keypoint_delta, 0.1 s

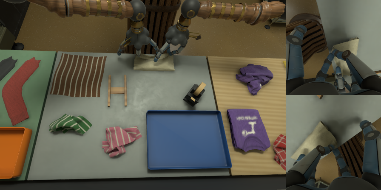R 26 748 574, 7 100 0, -4 0 100, 0, tips 0 -8 180, 115 0 177, 0 10 180, -116 0 177. L 217 746 588, -9 99 -7, 60 0 -80, 0, tips 0 9 180, 116 0 177, 0 -8 180, -115 0 177. Base. Camera 800, 6 93 37, 100 -7 0

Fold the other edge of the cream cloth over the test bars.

R500513499499499499499500499t500527481i500500500m500464472r500500500 L503514505497499486492500493t500472481i500500500m500536472r500500499 B500500500
